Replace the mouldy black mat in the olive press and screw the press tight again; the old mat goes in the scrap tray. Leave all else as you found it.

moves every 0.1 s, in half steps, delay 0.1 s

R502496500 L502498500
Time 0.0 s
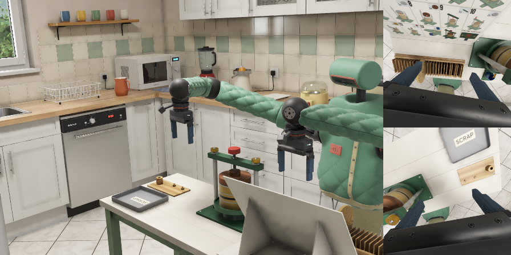C514 R485623696500600500443500582110e523586815 L580630596500600500443500582110e684595526

R502494500 L502496500
R504488498e495492488 L504488500e494496500
R504478498e493480487 L504480500e494486500
R504468500e493472489 L504470498e494478500
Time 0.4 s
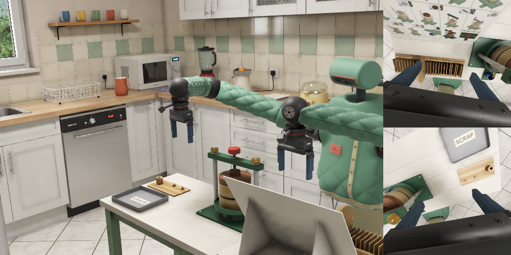C514 R485622696500600500443500582110e523586815 L580629596500600500443500582110e684594526

R504464500e495466490 L504464498e492472499
R504458500e495462488 L502458500e492466501
R502448498e493458485 L502448500e490462501
R502446500e493458485 L502448500e492462501
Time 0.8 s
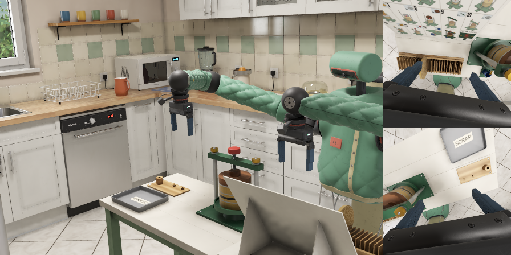C514 R485612696500600500443500582110e523576815 L580619596500600500443500582110e684584526

R502454498e493460487 L502456500e492464499
R504458498e493460487 L504460500e492466499
R504456500e495458490 L504458498e494464500
R504454500e495458490 L504456498e494464500
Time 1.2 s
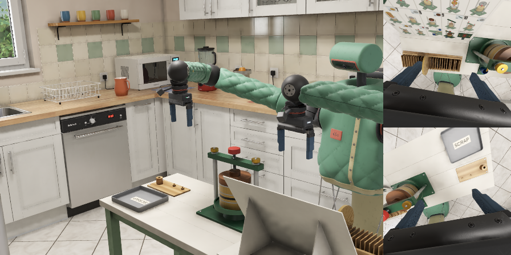C514 R485604696500600500443500582110e523569815 L580611596500600500443500582110e684578526

R504456500e493460487 L504456500e492466499
R502452498e493456487 L502454500e492462501
R502456498e493458487 L502456500e492464501
R504458500e493460487 L504460500e492466499
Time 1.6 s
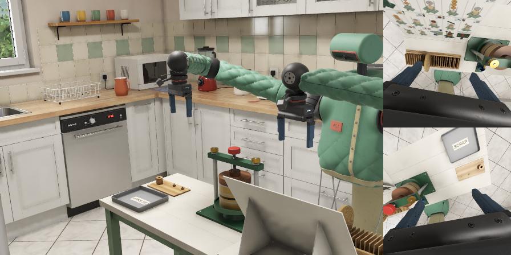C514 R485594696500600500443500582110e523560815 L580601596500600500443500582110e684568526

R504456500e493458487 L504458500e492464499
R504452500e493456487 L504454500e492462499
R504452500e493456487 L504454500e492462501
R504452498e493456487 L502454498e492462501
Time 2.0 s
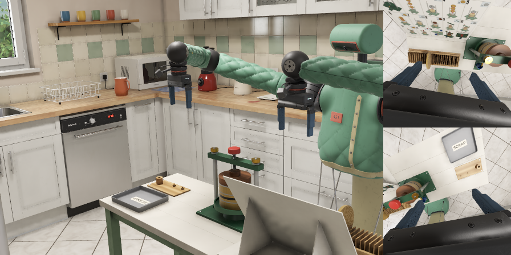C514 R485585696500600500443500582110e523551815 L580592596500600500443500582110e684559526

R504456498e493458485 L502456498e492464499
R504456498e493458487 L504456500e492464499
R502454500e493456487 L504454500e492462501
R502454500e493456487 L504454500e492462501
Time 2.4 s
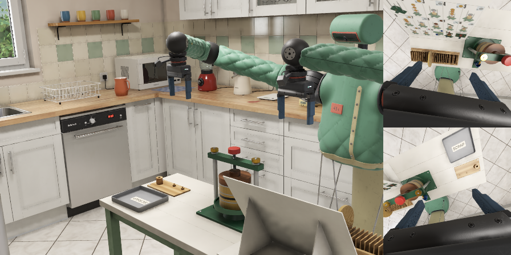C514 R485574696500600500443500582110e524539815 L580581596500600500443500582110e684547526

R504454500e493458487 L504456500e492464501
R504456500e493458487 L504458498e492464499
R504456498e493458485 L502458498e492464499
R504454498e493458485 L502456500e490464501
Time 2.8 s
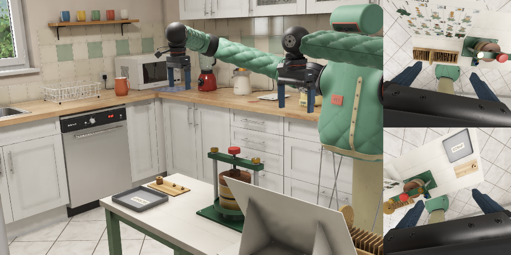C514 R485567696500600500443500582110e524532815 L580573596500600500443500582110e684540526

R504456500e493460485 L504458500e490466501
R504458500e493462487 L504460500e492468499
R504462500e493462487 L504462500e492468499
R504470498e493464487 L504470500e492472499
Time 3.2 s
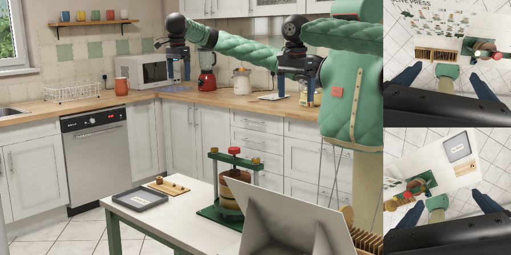C514 R485558696500600500443500582110e524523815 L580565596500600500443500582110e684531526

R504478498e493474487 L504480498e492480499
R504488500e493486487 L504490498
Re493498487
hold
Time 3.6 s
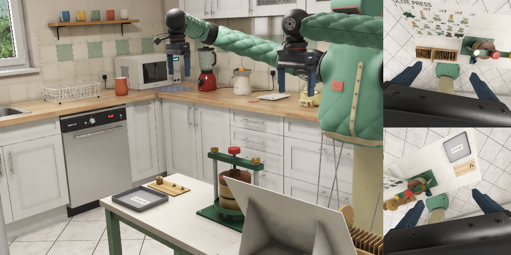C514 R485555696500600500443500582110e524517816 L581562596500600500443500582110e684526526

hold
hold
hold
B500499501
B499496502
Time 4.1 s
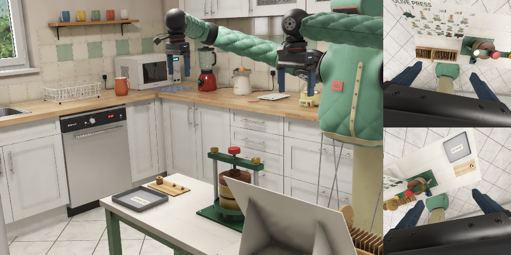C514 R485555696500600500443500582110e523518816 L581562596500600500443500582110e684526526

L502496500 B497491504
R502496502 B495486506
B494482509
B493478511
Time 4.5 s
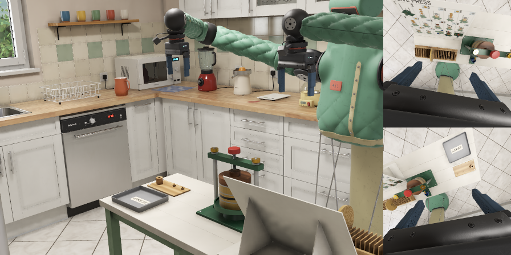C514 R484554697500600500442500581110e521518818 L581562598500600500442500581110e685526530

B492474512
B490470514
B489466516
B488463517
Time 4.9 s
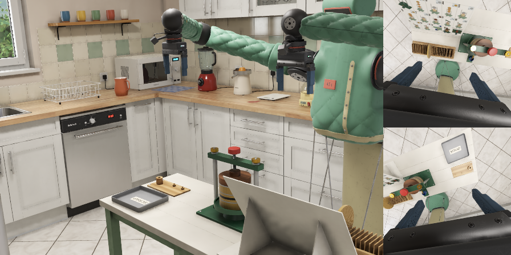C514 R481555702500600500438500578110e512518824 L582561608500600500438500578110e690526545

B487459520
B486456521
B486453522
B485451523
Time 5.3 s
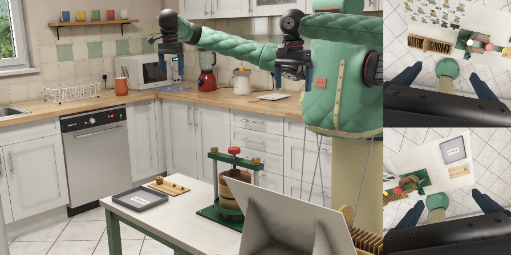C514 R477554707500600500434500575110e502518830 L583561619500600500434500575110e693526560

B484448525
B483446525
B483445526
B483443527
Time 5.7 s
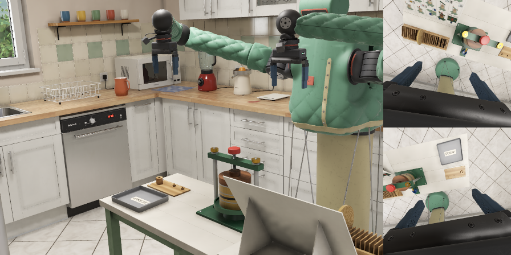C514 R469555715500600500427500569110e482518840 L583561636500600500427500569110e698526590

B482442527
B482442527
B482442527
B482441528
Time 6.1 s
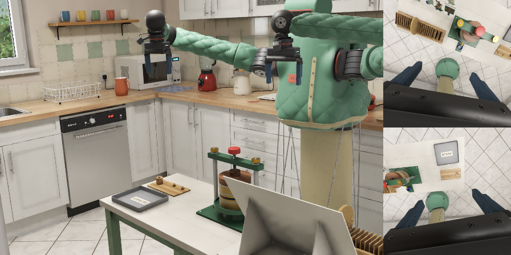C514 R461555722500600500422500562110e464518848 L581561654500600500422500562110e700526617

B482442528
B483443527
B483442527
B483443527
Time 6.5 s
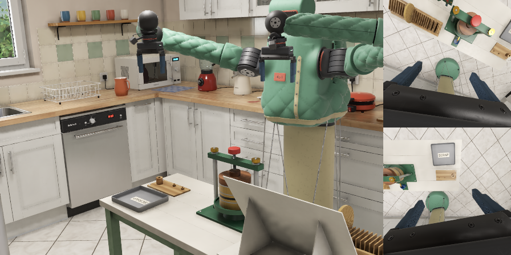C514 R453554728500600500417500556110e445517854 L578561670500600500417500555110e700526643

B483445526
B484448524
B485451523
B485453523
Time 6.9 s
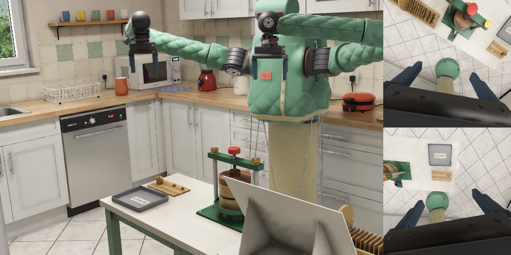C514 R445555734500600500413500549110e427517858 L574561685500600500413500549110e698526668

B486457521
B487459519
B488463517
B489467516
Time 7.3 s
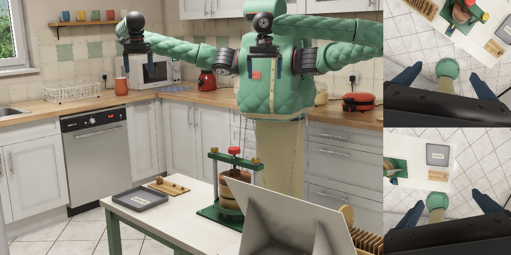C514 R439554737500600500410500544110e416517859 L571561695500600500410500544110e696526682

B491469515
B492474513
B493478510
B494483508
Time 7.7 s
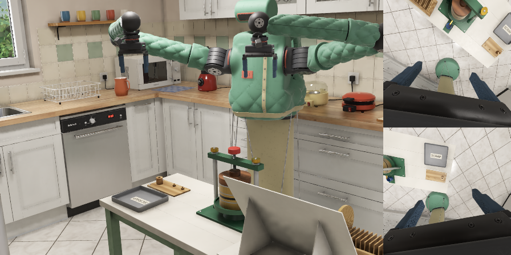C514 R434555739500600500409500540110e406517860 L568561703500600500408500540110e693526696

B496487506
B497491504
hold
hold
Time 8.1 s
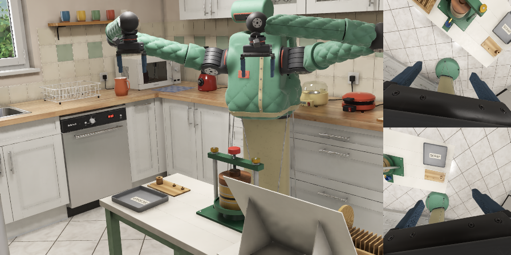C514 R432555740500600500408500539110e401517861 L566561706500600500408500539110e692526703

hold
hold
hold
hold
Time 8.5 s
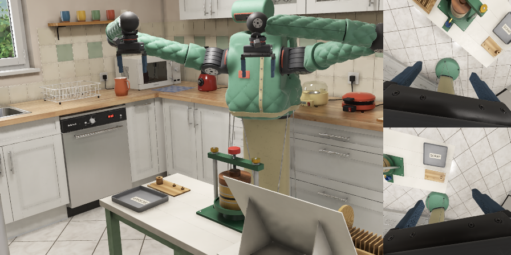C514 R433555740500600500408500539110e401518862 L567561706500600500408500539110e691526703

R529500492497510490500
R560504476495524480495
R599504459497542464500e506498452
R628500449502558450491e506500448
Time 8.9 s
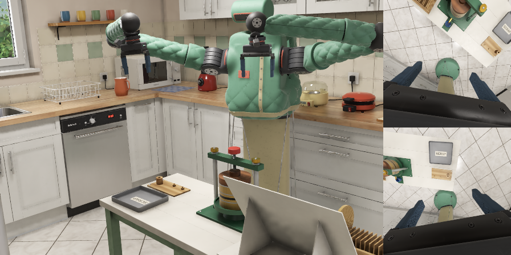C514 R445556735516599497418515555110e401518857 L566561706500600500408500539110e691526703

R638490446508568440500e506504444
R638482446517572437496e506506444
R628472449525572438500e508504446
R622464449533572436496e508506446
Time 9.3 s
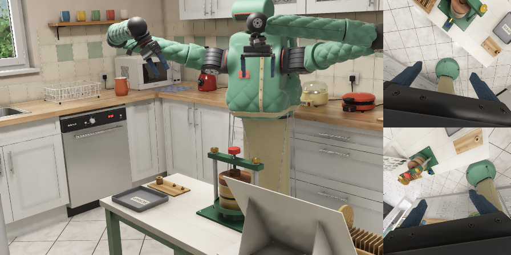C514 R474553723554584489470531590097e403518848 L566561706500600500408500539110e691526703

R606458448539570437500e510504449
R594458445545568437497e510502451
R580458442549564439500e509502453 L504498500
R570458441552562442497e511500453
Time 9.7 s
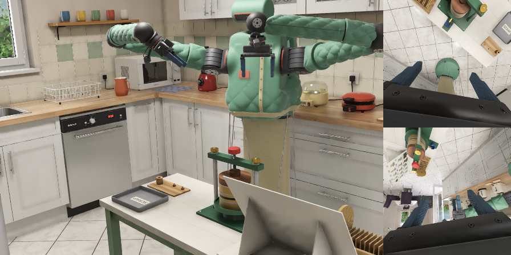C514 R493546712577561480522504598090e404517842 L566561706500600500408500539110e691526703

R559460438556562442500e513498455
R547464437559560440497e513498457
R539468435561558440500e515494455
R527476434562554442496e517490455
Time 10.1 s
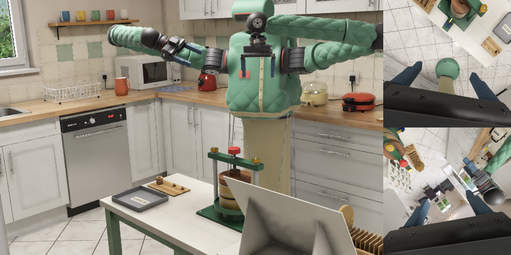C514 R505538696586535462551441563084e407514834 L567561706500600500408500539110e691526703

R519482435562552442500e519488457
R511490435563552440500e519488459
R505498436562550442500
R496506440562548442494 L498498506502500502500
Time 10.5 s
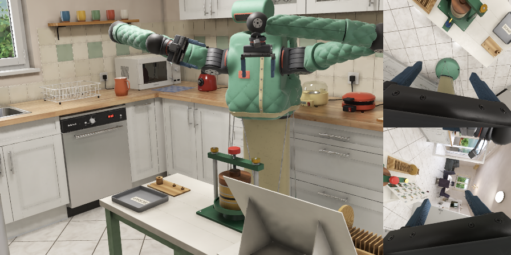C514 R508536681579521443530405506080e411510828 L567561706500600500408500539110e691526703

R492516441565550441500 L477500518511502511500
R488524445565550441497 L451498535524502522495
R484534449565552441500 L418490554543500537500e472550478
R479544454563552440497 L389474566557498548492e462564473
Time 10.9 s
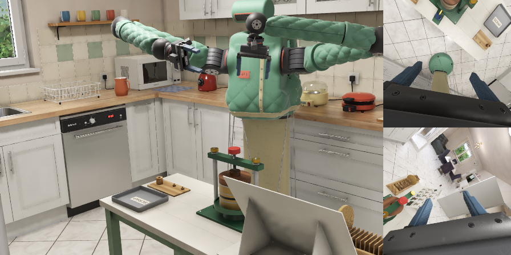C514 R506541670566521428486409461071e415506823 L559561711488598514409484539110e690529701

R477550460561554440500 L371448563566490557500e452582470
R474560468561554440497 L360424550574482564488e454592473
R476564478560556442500 L362402520574470564500
R477568486558556444497 L373392485570460557496
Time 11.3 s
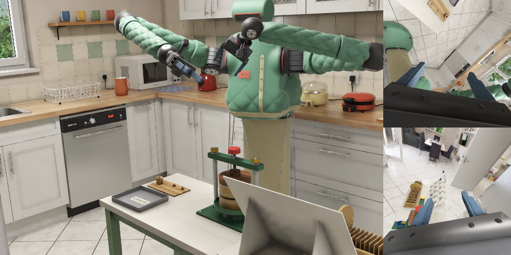C514 R500556660543535417427460445065e422498816 L526546721442560555429430502098e680548695

R478572496556560446500 L382388447570450553500
R478580504556562448497e517514455 L390396408569442547497e457570489
R481582515554564450500e507530456 L405418373565436537500e466540494
R480584525554564452497e509526459 L419442350564432529496e474508494
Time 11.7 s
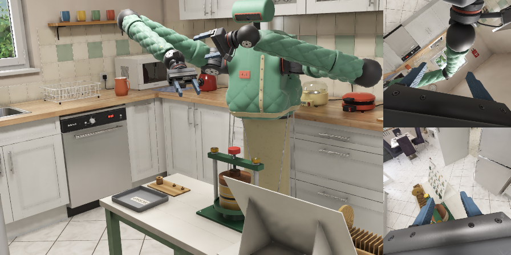C514 R495573661523558421403514482059e425499810 L502525702409508540468426441091e672559692

R488564527543554463500e498540466 L450472368551442518500
R494548530532542474500e494544471 L474494394537454509500
R496542530528538478500 L483502406532458504500e496442502
R496536526526536480497 L486508415528462500497e486424503
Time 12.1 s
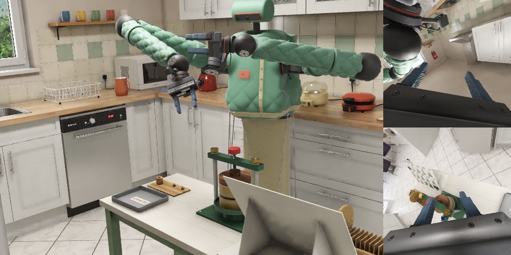C514 R492585665513573432408535520056e424504807 L495523678401493507498446416087e672552693

R498536528525534482500 L492516421526468498500e485400509
R498530528521532486500 L497524432524472496500e481398513
R500530528521532487500 L501528434523470494500e475410514
R500530528521530487500 L503534430525468492500e467420514
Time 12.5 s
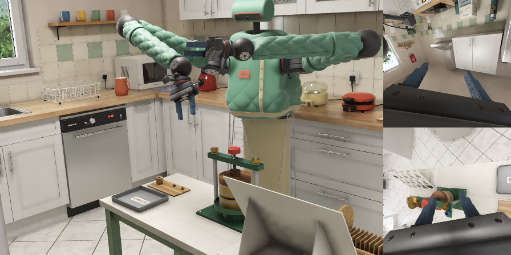C514 R492594672506584445425540553053e426504804 L493529660402496481519465408084e671525696

R500530532523534486496 L505536426525468492496e461426513
R503536544529544484500 L510560423531466486500e449418518
R506542557535552483500 L518582415538460481500e430396529
R508540561537556485497 L528592420540458477497e409384537
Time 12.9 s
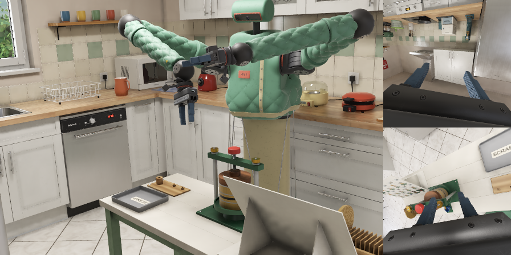C514 R492602679502592461447534578049e427504802 L495540644409509460538482409080e666511700

R508532561535552489500e512518469 L533594436538460475500e394382546
R510526561533548492500e498542474 L538596453536464473500e376390555
R508524557531546494500e496544476 L539592459536468473497e368408554
R505514538520530495500e504526476 L532566474528476478500e395446536
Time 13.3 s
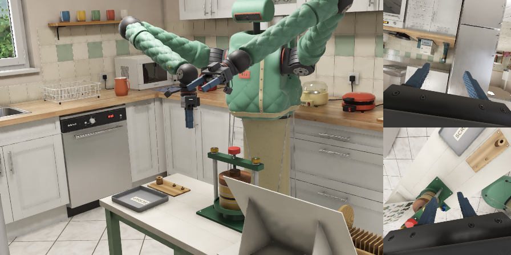C514 R494610693499599489489511599046e428508798 L503564629429542443562499421074e643481713

R507504519510514499500 L527548490521484482500e431482515
R507500511506508500500 L528542498517488485500e456506499
R507500511506508500500 L526540500517488487500e465514491
R505500510506508500500 L524540502517490487500e465516489
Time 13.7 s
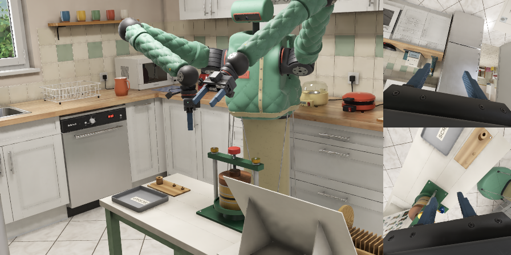C514 R494611696499600494497506600046e429507797 L507573627439555443569501427074e638478715

R503500512506508498500 L522540504517490485500e461516491
R503500512504508498500 L522540504517490485500e461518491
R503500512504506500500 L522542506517490485496e473530482
R503498508504504500500 L537564519528486476500e511572453
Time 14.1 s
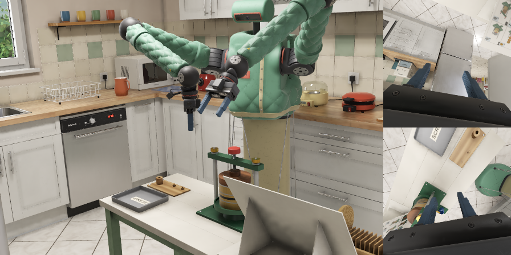C514 R495612699500600499504501600046e429507797 L512583627451570448575503434074e634480714

L560590534543484465500e525600436
R504498500 L575604546553484458497e513604439
R504498500 L576590564557486456500e515616439
L573572578557492456500e521632437
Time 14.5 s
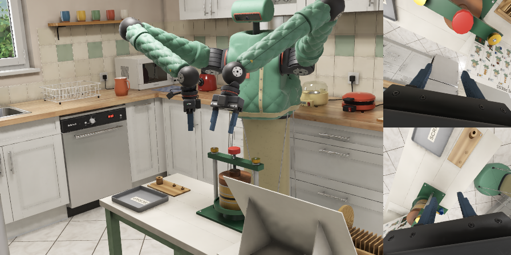C514 R495612699500600500505500600046e429507796 L526604637481595475583502444067e641498703

L561548569547496465500e516620449
L539522545530498478500e500586468
L520506526515498487500e487552481
hold
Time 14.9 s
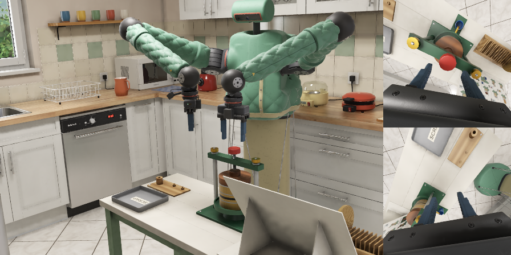C514 R495612699500600500505500600046e429507797 L535612647499600499584501446067e646512697

hold
hold
hold
hold
